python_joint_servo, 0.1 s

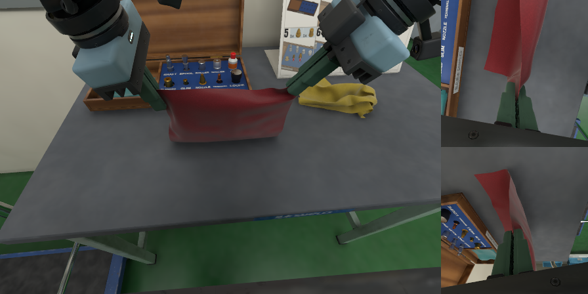R joints 147 54 -89 115 -67 72 151, 488 -149 170, 17 46 -87, -98 0 -20, 2. L joints 147 35 -88 111 -76 83 -13, 484 82 153, 18 -21 -96, -98 1 -18, 2. Torso joints 262. Base. Head -4 53. Camera 231 -5 354, 60 -4 -80, -7 -100 0
right.servo_j([2.573, 0.934, -1.546, 2.013, -1.174, 1.250, 2.639])
right.gripper.move(0.002)
left.servo_j([2.568, 0.609, -1.529, 1.944, -1.321, 1.443, -0.233])
left.gripper.move(0.002)
torso.move(0.262)
base.move(0.000, 0.000, 0.000)
head.move(-0.069, 0.926)

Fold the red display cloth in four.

right.servo_j([2.576, 0.961, -1.578, 2.072, -1.185, 1.215, 2.662])
right.gripper.move(0.000)
left.servo_j([2.554, 0.625, -1.539, 2.003, -1.330, 1.424, -0.194])
left.gripper.move(0.000)
torso.move(0.264)
